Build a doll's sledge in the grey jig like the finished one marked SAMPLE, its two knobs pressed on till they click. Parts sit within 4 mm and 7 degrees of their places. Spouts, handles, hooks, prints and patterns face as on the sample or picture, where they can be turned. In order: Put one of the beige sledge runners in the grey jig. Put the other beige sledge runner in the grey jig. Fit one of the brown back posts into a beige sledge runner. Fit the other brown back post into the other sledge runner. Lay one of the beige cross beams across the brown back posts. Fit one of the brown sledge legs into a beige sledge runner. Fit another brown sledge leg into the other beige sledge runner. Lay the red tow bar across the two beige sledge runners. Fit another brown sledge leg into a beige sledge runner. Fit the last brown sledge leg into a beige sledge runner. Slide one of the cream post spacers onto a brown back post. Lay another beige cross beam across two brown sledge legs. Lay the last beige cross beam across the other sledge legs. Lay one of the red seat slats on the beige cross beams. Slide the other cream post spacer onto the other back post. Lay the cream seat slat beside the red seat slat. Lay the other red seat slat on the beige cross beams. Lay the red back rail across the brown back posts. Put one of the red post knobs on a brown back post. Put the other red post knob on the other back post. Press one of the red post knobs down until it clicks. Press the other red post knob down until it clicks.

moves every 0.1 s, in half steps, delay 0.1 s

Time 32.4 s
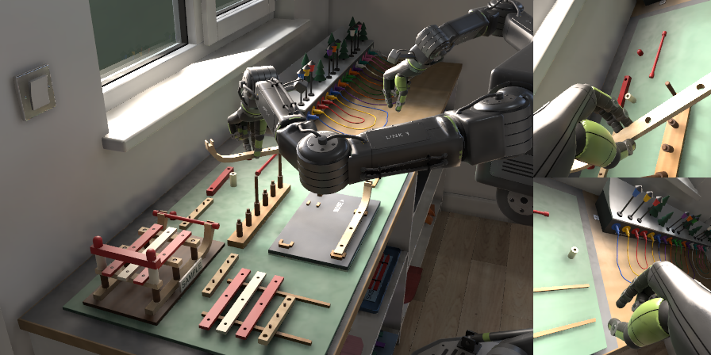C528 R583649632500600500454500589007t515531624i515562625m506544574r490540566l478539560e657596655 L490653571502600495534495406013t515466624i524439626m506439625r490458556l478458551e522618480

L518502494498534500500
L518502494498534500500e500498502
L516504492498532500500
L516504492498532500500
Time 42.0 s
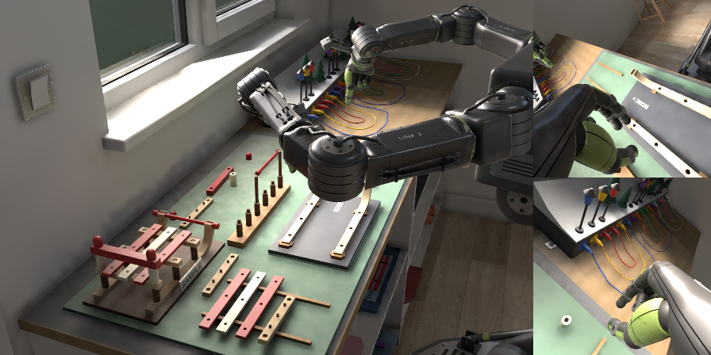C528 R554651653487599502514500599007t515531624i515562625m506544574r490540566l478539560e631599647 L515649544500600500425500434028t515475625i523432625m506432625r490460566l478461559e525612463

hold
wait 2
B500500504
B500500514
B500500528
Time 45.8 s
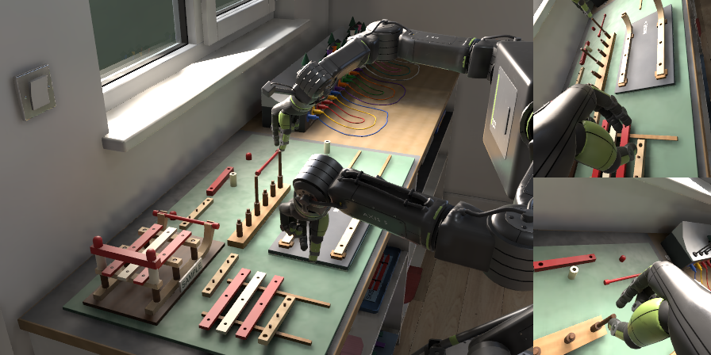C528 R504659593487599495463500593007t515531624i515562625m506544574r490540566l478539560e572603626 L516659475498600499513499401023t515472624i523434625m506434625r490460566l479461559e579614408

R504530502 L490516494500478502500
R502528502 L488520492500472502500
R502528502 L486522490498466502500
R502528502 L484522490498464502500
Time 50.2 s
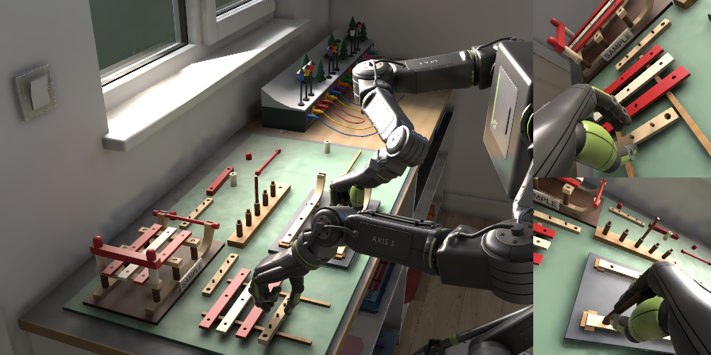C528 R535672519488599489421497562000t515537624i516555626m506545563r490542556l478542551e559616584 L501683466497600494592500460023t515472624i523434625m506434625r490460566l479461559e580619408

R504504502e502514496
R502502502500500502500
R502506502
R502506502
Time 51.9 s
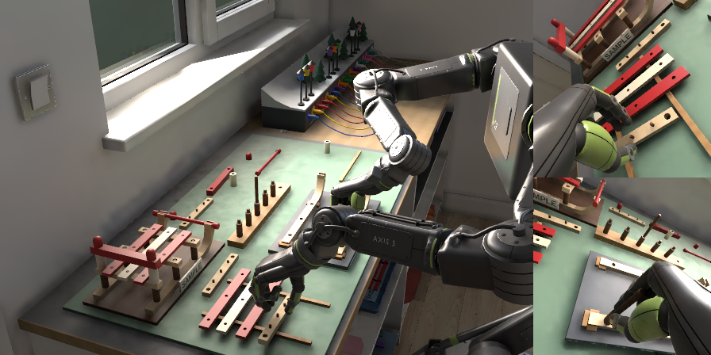C528 R535676520485598489421495562000t516538624i516555626m506545563r490542556l478542551e560622585 L501682466497600494592500460023t515472624i523434625m506434625r490460566l479461559e580619408

R502510502
R502502502500500500500t500508498i501491497r500501499
Rt500503499i500497499r500501500
Rt500499500i500501500r500499500
Rt501497500i500503500r500499500
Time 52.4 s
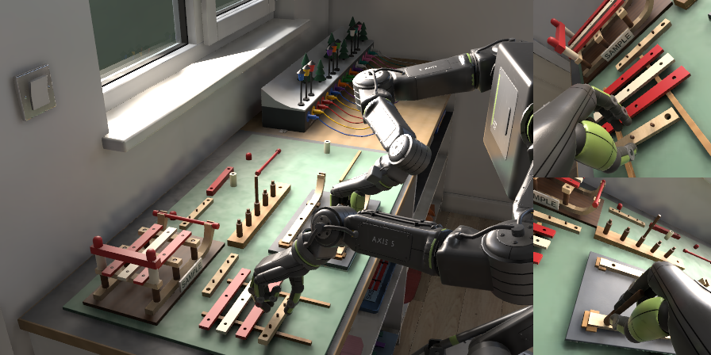C528 R535676520485598489421495562000t515537624i516555626m506545563r490543556l478542551e560622585 L501683466497600494592500460023t515472624i523434625m506434625r490460566l479461559e580619408

Rt500495500i499505500
R502502502t500493500i499508500m500498503r500500503l501498502
Rt499494500i499507500m500497505r500499504l500499503
Rt500497500i500504500m500500506r500499508l500499504
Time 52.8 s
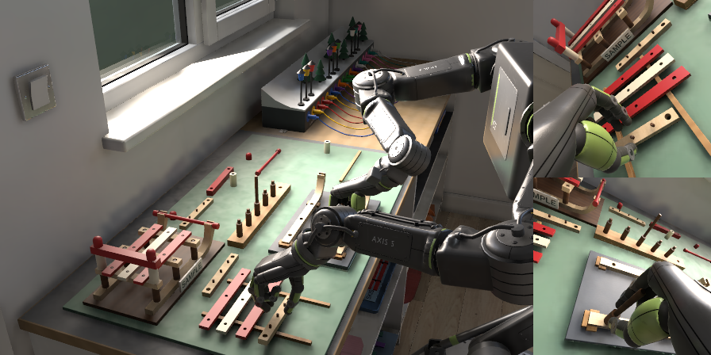C528 R535677520485598489421495562007t515531624i515562626m506544564r490541558l479541552e560622585 L501683466497600494592500460023t515472624i523434625m506434625r490460566l479461559e580619408

Rt500501500i500500499m500500504l500499503
Ri500498500l501497504
R502494500m500500502r500500502l501498503
R502478502i500499500m500500502
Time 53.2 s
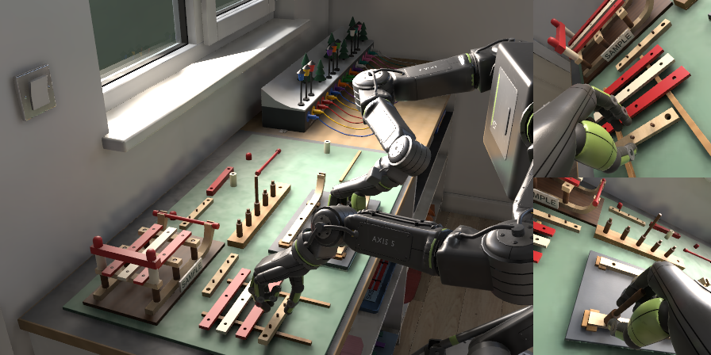C528 R535677520485598489422495562007t515531624i515563626m506543569r490540565l479539557e560622585 L501683466497600494592500460023t515472624i523434625m506434625r490460566l479461559e580619408

R502458502m500500502r500500501l500500501
R502434502m500500502l500500501
R502414502m500500502e494446496
R498402506m500500502l500501501e494408502 Le500498500
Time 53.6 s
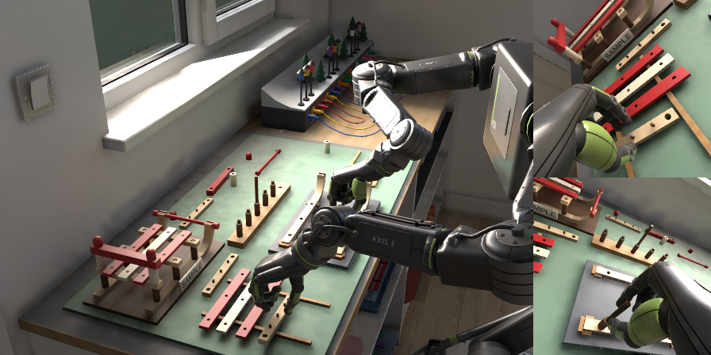C528 R535666520485598489422495562007t515531624i516562625m507543572r490540566l479538559e559618585 L501683466497600494592500460023t515472624i523434625m506434625r490460566l479461559e580619408

R488406514m500500502e500386512
R461438535502500498500m500501502e507402530
R435476557e509450548
R421500566500500496500e509486560
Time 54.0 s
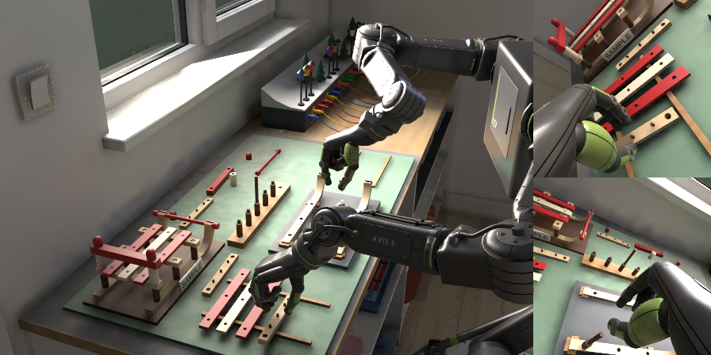C528 R529650525485598490422495562007t515531624i516562625m507543574r490540566l478539559e559596588 L501683466497600494592500460023t515472624i523434625m506434625r490460566l479461559e580619408

R417510568498500496500e507506552
R419514568
R421514566500500498500e505524538
R421514566500500498500e505528534
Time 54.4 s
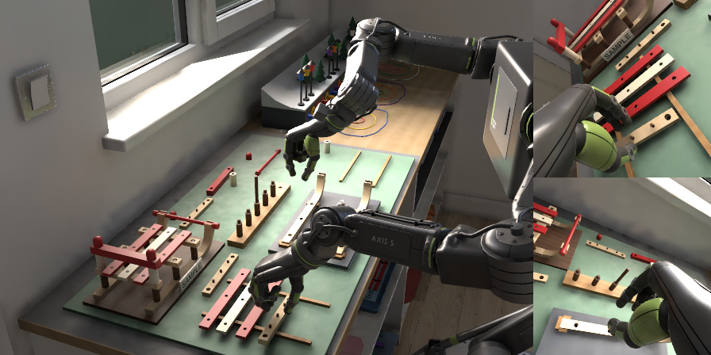C528 R511652540488599489422498562007t515531624i516562625m507544575r490540566l478539559e561596601 L501683466497600494592500460023t515472624i523434625m506434625r490460566l479461559e580619408

R421514566500500498500e505518526
R427512560
R439512553500500498500
R459514537
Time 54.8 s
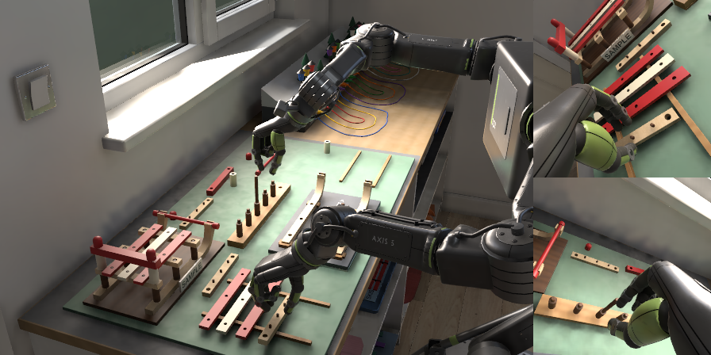C528 R494656554491599489421499562007t515531624i516562625m507544575r490540566l478539559e562600606 L501683466497600494592500460023t515472624i523434625m506434625r490460566l479461559e580619408

R478512522
R492506510
R500502502
hold
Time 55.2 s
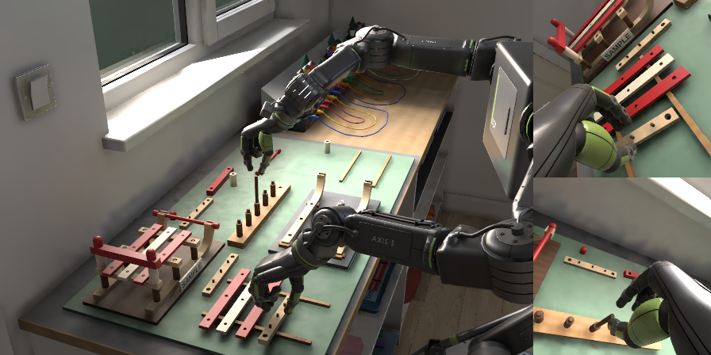C528 R489658559491599489421500562007t515531624i516562625m507544575r490540566l478539559e562602607 L501683466497600494592500460023t515472624i523434625m506434625r490460566l479461559e580619408

R502498500
R502498502
R502510502
R502522500
R502528500
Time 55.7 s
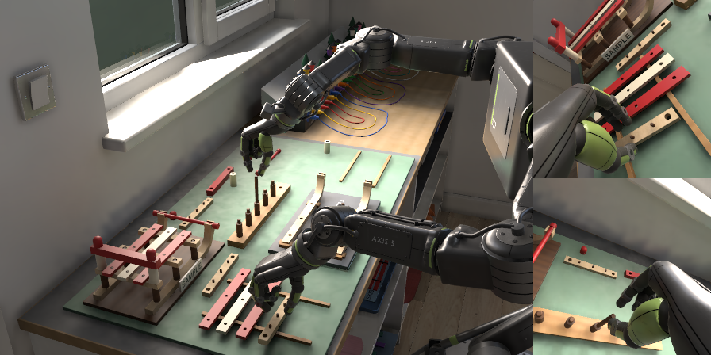C528 R489659558491599489421500562007t515531624i516562625m507544575r490540566l478539559e562603607 L501683466497600494592500460023t515472624i523434625m506434625r490460566l479461559e580619408

R502528502
R504530502
R502530502
R502528502
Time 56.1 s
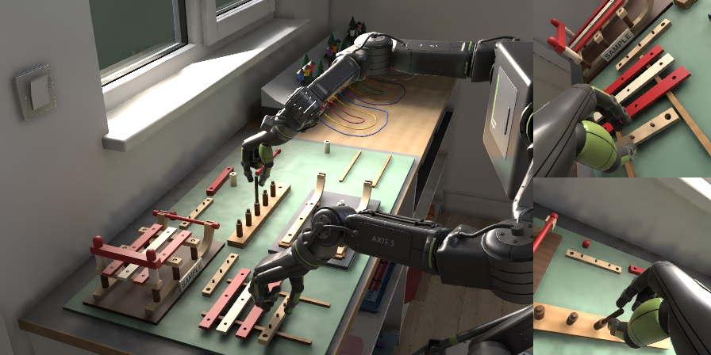C528 R489667558491599489421500562007t515531624i516562625m507544575r490540566l478539559e562606606 L501683466497600494592500460023t515472624i523434625m506434625r490460566l479461559e580619408

R502528500498500500500
R502530500
R502528502t500505500i500496500
R502526502
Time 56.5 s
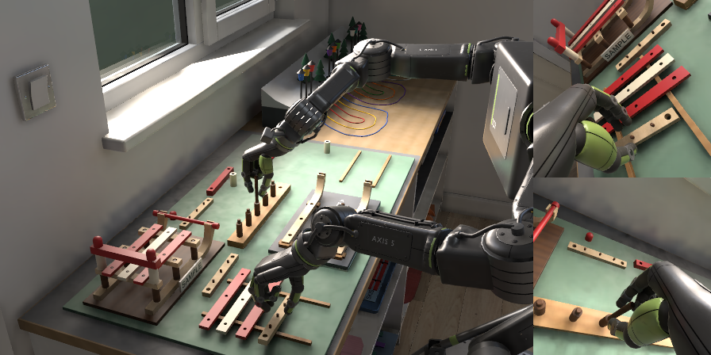C528 R489673558491599489421500562007t515531624i516562625m507544575r490540566l478539559e562610606 L501683466497600494592500460023t515472624i523434625m506434625r490460566l479461559e580619408

R502522502t500505500i501495500
R502512500t500505500i501495500
Rt500504500i501495500
Rt500501500i500499500
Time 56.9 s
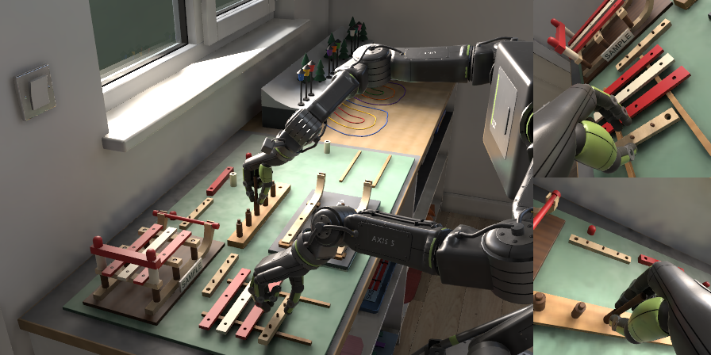C528 R489678558491599489421500562000t515536625i516558626m507544575r490540566l478539559e562613605 L501683466497600494592500460023t515472624i523434625m506434625r490460566l479461559e580619408

Rt500505498i500495498m500500499r500500499
Rt501508497i501492497m500500497r500500497l501500497
R502496502t501509497
R504480502t501511496i502489496m500500497r500500497
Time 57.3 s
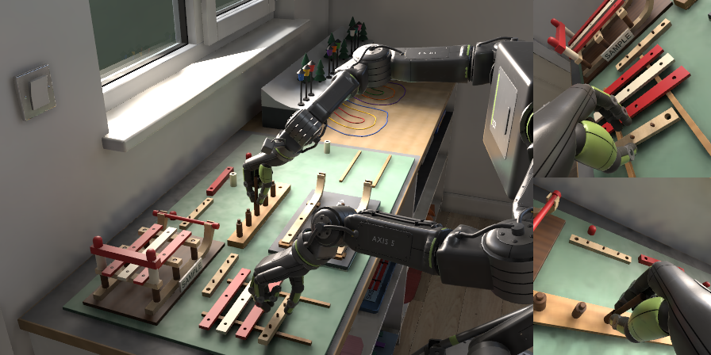C528 R489678558491599489421500562000t515537624i516556625m507544574r490540565l478539559e562613605 L501683466497600494592500460023t515472624i523434625m506434625r490460566l479461559e580619408

R508464496t501512496i502488496m500500497r500500497l501500498
R525468471m500500497l501501498
R543480443m500500497r500500497l500501498
R556488425
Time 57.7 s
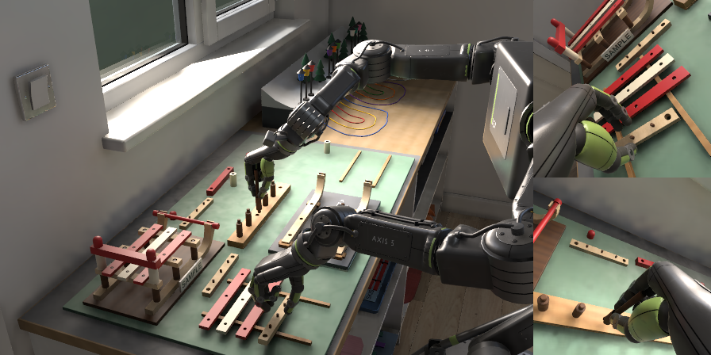C528 R491673555491599489421500562000t515538624i516556625m507544570r490540561l479540555e562610605 L501683466497600494592500460023t515472624i523434625m506434625r490460566l479461559e580619408

R560488421m500500497r500501497l500500498
R556488425
R547490437m500500497r500501497l500501498
R535498459
